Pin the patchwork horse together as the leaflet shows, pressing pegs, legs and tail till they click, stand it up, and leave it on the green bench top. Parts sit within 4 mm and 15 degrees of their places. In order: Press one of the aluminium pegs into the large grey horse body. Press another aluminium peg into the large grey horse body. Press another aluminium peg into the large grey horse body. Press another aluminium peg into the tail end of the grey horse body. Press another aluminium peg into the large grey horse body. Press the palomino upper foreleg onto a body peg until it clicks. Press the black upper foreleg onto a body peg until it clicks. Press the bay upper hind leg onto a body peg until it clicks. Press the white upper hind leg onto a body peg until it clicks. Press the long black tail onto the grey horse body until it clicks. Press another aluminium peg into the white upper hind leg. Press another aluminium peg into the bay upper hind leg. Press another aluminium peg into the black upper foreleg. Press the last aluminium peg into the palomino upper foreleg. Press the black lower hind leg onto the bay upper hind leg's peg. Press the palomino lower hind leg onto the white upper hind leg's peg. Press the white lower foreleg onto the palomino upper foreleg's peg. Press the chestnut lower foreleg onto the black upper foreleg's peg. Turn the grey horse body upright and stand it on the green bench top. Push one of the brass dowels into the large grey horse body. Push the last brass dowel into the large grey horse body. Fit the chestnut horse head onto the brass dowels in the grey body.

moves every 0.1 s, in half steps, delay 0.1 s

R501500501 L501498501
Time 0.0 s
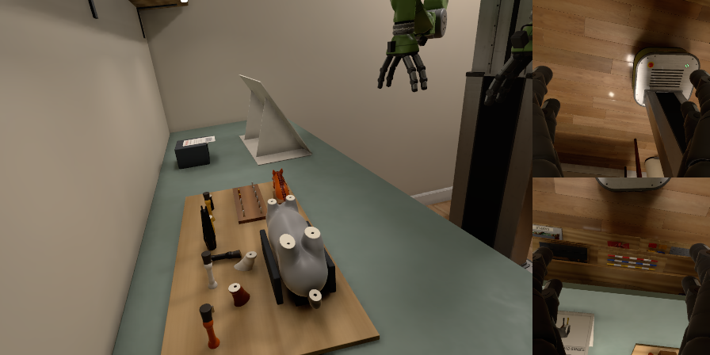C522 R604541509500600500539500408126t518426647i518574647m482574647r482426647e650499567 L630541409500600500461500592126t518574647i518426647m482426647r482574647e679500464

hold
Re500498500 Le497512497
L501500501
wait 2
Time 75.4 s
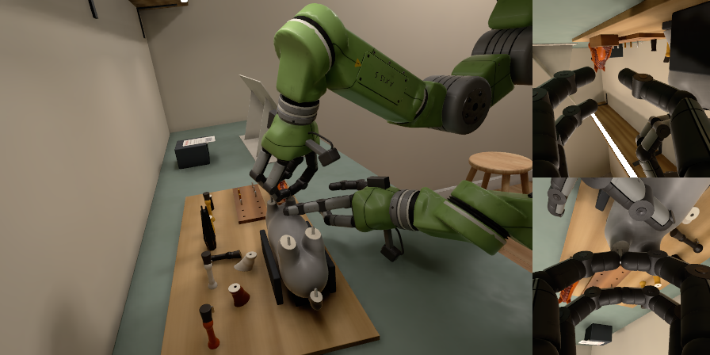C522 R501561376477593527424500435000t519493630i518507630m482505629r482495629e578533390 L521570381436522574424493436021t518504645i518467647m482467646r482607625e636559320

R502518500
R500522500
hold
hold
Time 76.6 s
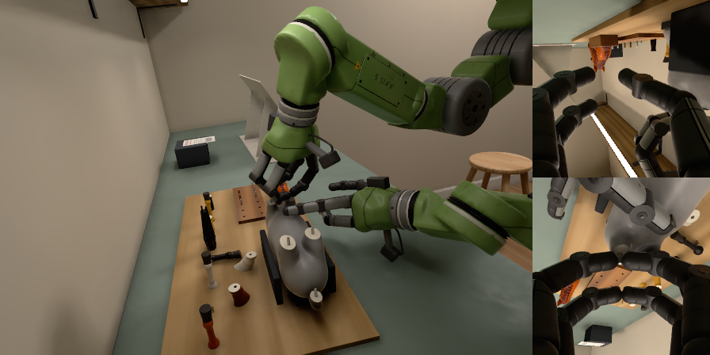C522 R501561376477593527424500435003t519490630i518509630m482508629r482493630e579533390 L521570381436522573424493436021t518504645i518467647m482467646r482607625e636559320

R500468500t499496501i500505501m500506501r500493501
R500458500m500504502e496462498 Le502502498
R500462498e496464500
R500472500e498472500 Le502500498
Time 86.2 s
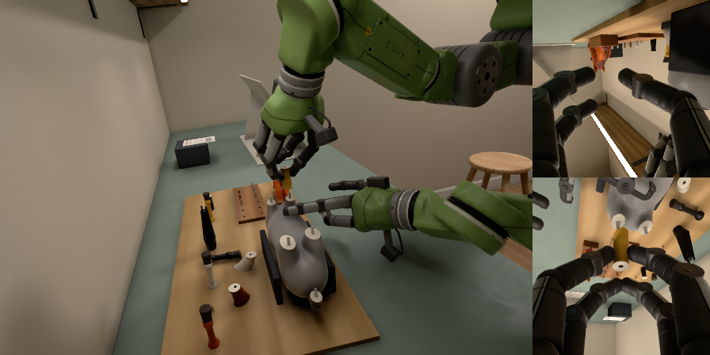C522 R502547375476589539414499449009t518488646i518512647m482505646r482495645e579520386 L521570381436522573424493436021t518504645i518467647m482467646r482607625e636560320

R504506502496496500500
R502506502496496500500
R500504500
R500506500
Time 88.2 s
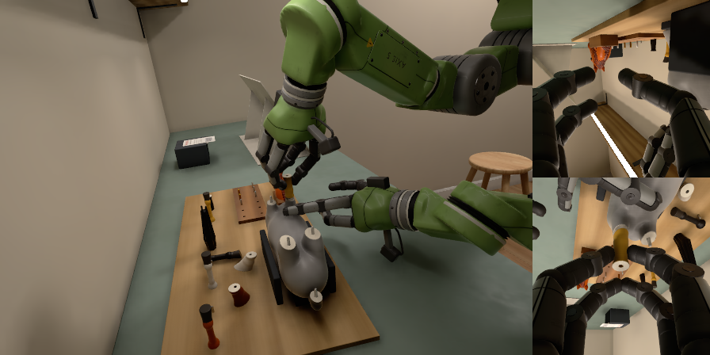C522 R503552375475590536415498447009t518488646i518512647m482505646r482495645e580525388 L521570381436522573424493436021t518504645i518467647m482467646r482607625e636560320

Ri499476488
Ri498476488
Ri498476488
Ri498476488
Rt500512495i499481491m500484492r500515492
Rt500504499i500493498m500494498r500505498
Rt500499500i500501500m500501500r500499500
Rt500499500m500501500r500499500
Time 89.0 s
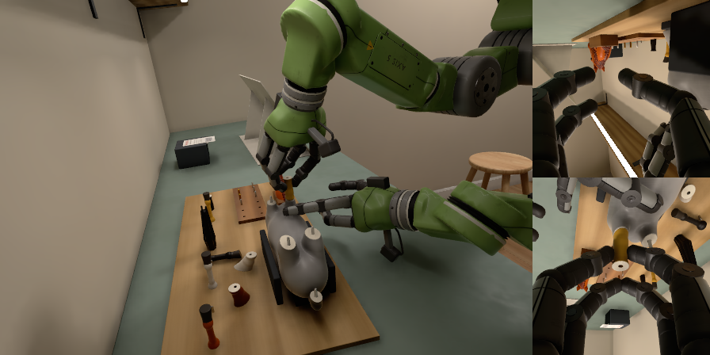C522 R503553375475590536415498447009t518487647i518512647m482505646r482494645e580525388 L521570381436522573424493436021t518504645i518467647m482467646r482607625e636560320

Rt500498500i500502500m500502500r500499500
Rt500498500i500502500m500502500r500498500
Rt500494500i500505500m500507500r500493500
Rt500492499i500508499m500513500r500488500
Rt500495500i500506500r500488501
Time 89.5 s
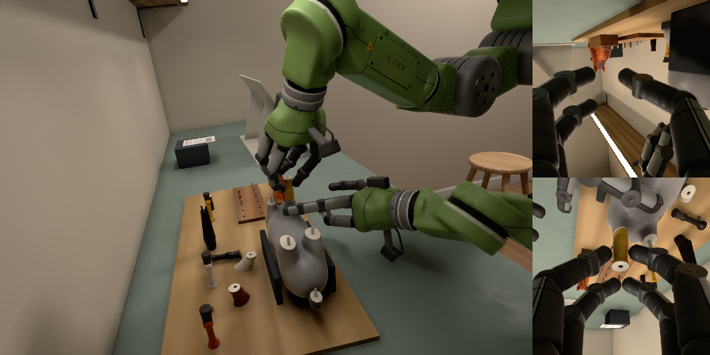C522 R503553375475590536415498447017t518483647i518516647m482509646r482491646e580525388 L521570381436522573424493436021t518504645i518467647m482467646r482607625e636560320

hold
Ri500501500m500504500
hold
hold
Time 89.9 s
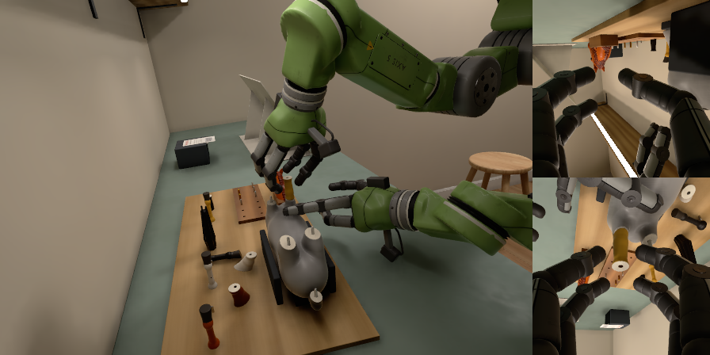C522 R503553375475590536415498447027t518478647i518521647m482521646r482479647e580525388 L521570381436522573424493436021t518504645i518467647m482467646r482607625e636560320

hold
R500498498
R500494498
R500486500
R500474500
R500466500
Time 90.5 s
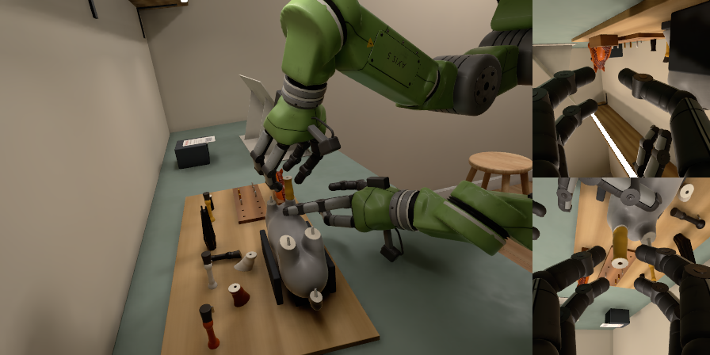C522 R503551375475590536415498447027t518478647i518522647m482521646r482479647e580524388 L521570381436522573424493436021t518504645i518467647m482467646r482607625e636560320

R500474502
R498486502
hold
hold
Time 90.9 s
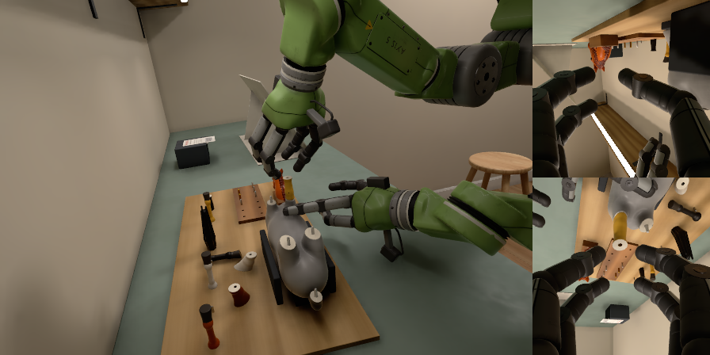C522 R503546376475590536415498447027t518478647i518522647m482521646r482479647e579521388 L521570381436522574424493436021t518504645i518467647m482467646r482607625e636560320

R500500500
hold
Rt500503500i500497500m500498500r500503500
R500502500t500505500i500495500m500496500r500505500
R502504500t500505500r500505500
Rt500505500i500495500m500496500r500506500
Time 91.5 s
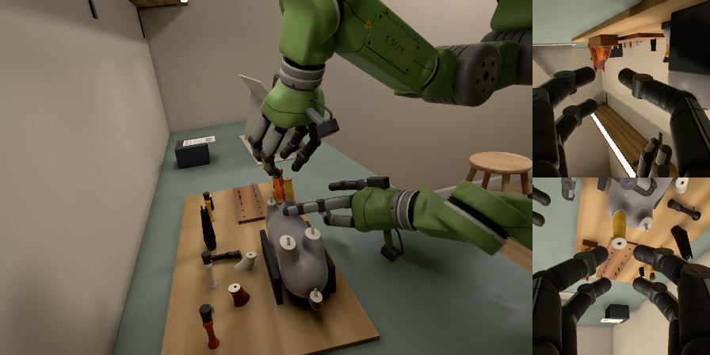C522 R503546376475590536415498447020t518482647i518518647m482518646r482483647e579521388 L521570381436522573424493436021t518504645i518467647m482467646r482607625e636560320

R500502500t500505500i500495500m500496500r500506500
Rt500505500i500495500m500496500r500506500
Rt500505500i500495500m500496500r500506500
Rt500505500i500495500m500496500r500506500
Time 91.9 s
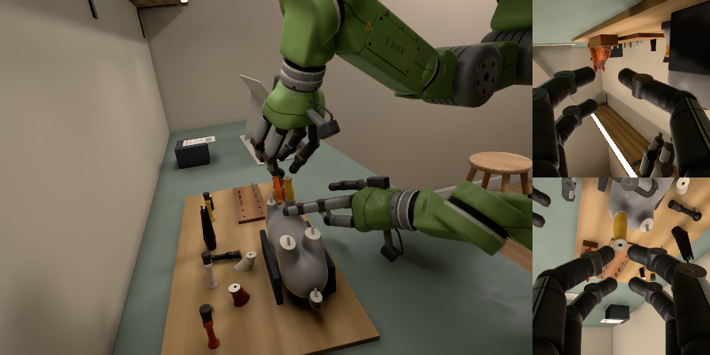C522 R503546376475590536415498447008t518488647i518513647m482514646r482489647e579521388 L521570381436522573424493436021t518504645i518467647m482467646r482607625e636560320

Rt500505500i500495500m500496500r500506500
Rt500505500i500495500m500496501r500505500
Rt500505500i500495500m500496501
R500502500i500495500m500495500
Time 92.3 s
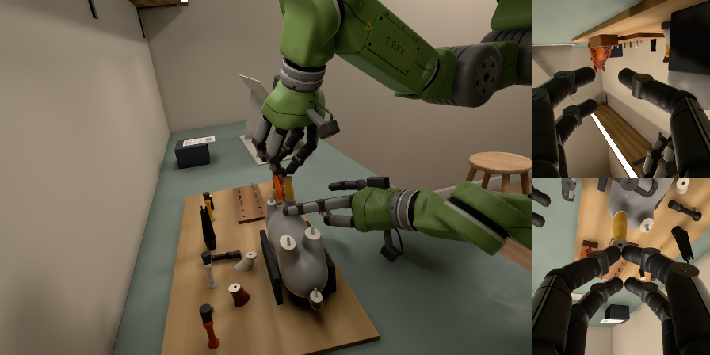C522 R503546376475590536415498447000t518493647i518508647m482510647r482495647e579521388 L521570381436522573424493436021t518504645i518467647m482467646r482607625e636560320

R500506500t500501499i500498499r500502499
R500510500t500505498i500493497m500493497r500506497
R500516500t500511495i500485493m500485493r500515493
R500522502t500528483i500462474m500463474r500537473
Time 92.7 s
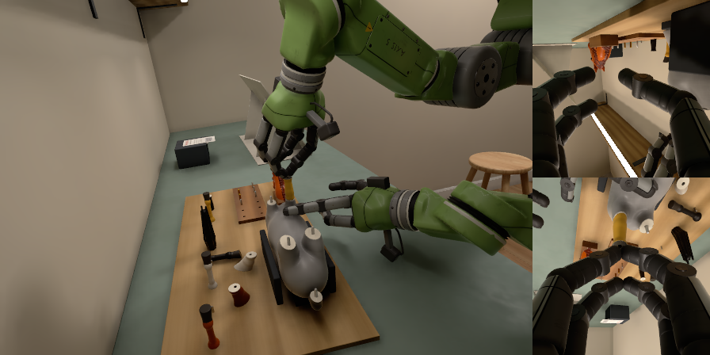C522 R503547376475590536415497447000t518494647i518507647m482508647r482495647e579521388 L521570381436522574424493436021t518504645i518467647m482467646r482607625e636560320

R500528502t501539469i500449451m500450452r500550450
R500532502t501540466i500448447m500449448r500550446
R500536504i500449448
R500538504t501538467i500449449m500450449r500549447
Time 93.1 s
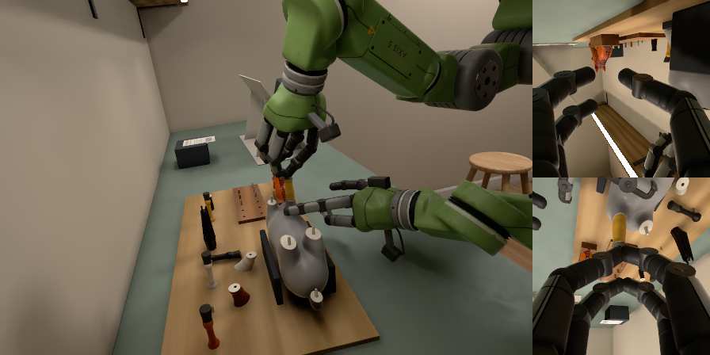C522 R503548376474590535415496447000t517497645i518505645m482506646r482498646e580523388 L521570381436522574424493436021t518504645i518467647m482467646r482607625e636559320

R498536504r500549448
Ri500450451
hold
Rt501538469i500450453m500450451r500549449
R498524502t501527480i500461469m500460467r500539466
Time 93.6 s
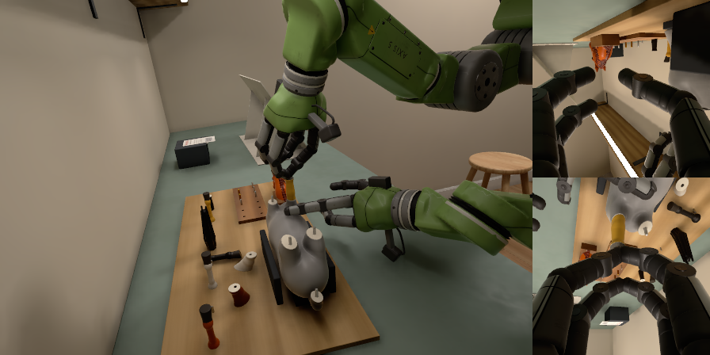C522 R503548376474590534415496447000t517497645i518505644m482506646r482498646e580523388 L521570381436522574424493436021t518504645i518467647m482467646r482607625e636559320

R498514502t501503495i500489493m500488491r500510491
R498504500t501484501i500513501m500512500r500485500
R498496500t501483502i500516502m500515501r500482501
R500490500
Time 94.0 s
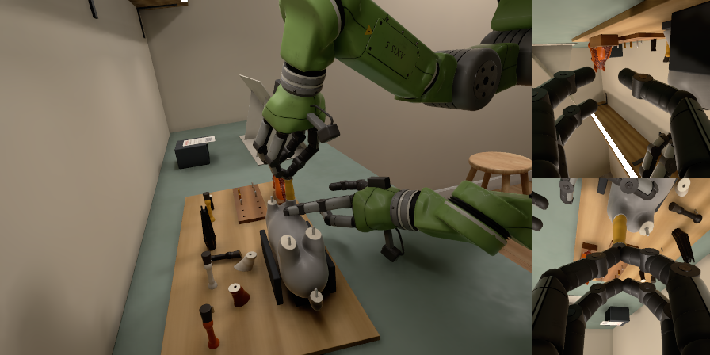C522 R503548376475590535415498447002t518490644i518508644m482509644r482493644e579522388 L521570381436522573424493436021t518504645i518467647m482467646r482607625e636560320

R500486500
R496484504500498500500i500504501
R485484513500494498500
R468498530498490496500
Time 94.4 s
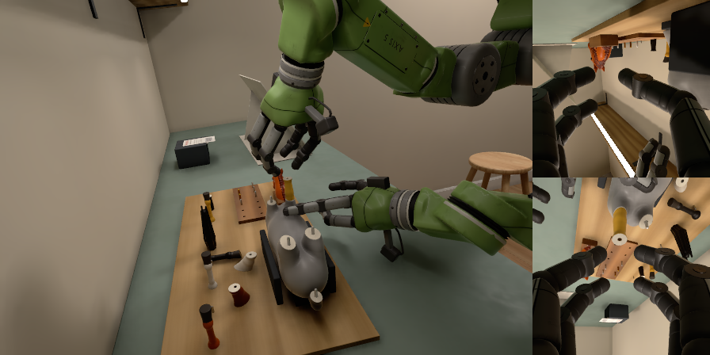C522 R502545376475590535416498446025t518479646i518521646m482521646r482479646e579520388 L521570381436522573424493436021t518504645i518467647m482467646r482607625e636560320

R450512546496486496500
R435522559494480494500
R429524565494478494500
R427524566494478494500
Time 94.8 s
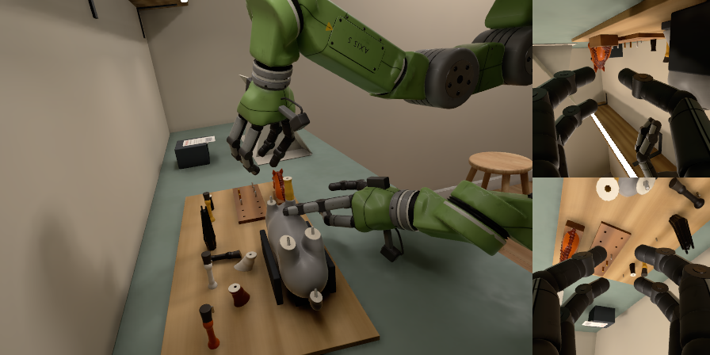C522 R490548387476592530423500436026t518479646i518521646m482521646r482479646e572521391 L521570381436522573424493436021t518504645i518467647m482467646r482607625e636560320

R426522568494476496500e457492537
R426522568492476495500
R427524566492478495500
R427524566494478496500
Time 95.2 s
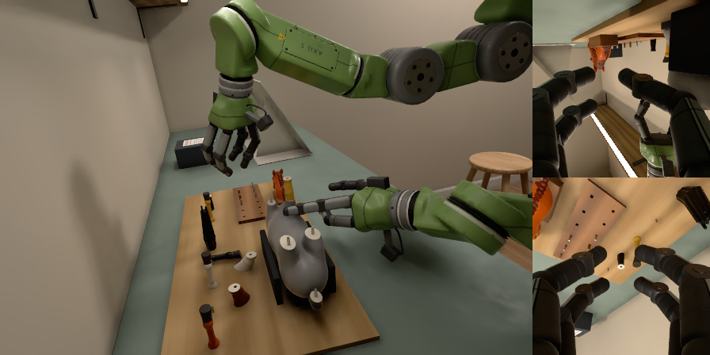C522 R475553401476595521435501424026t518479646i518521646m482521646r482479646e562519399 L521570381436522573424493436021t518504645i518467647m482467646r482607625e636559320

R427524566494476496500
R429526565494476496500
R435532559494480496500
R450548544496484498500
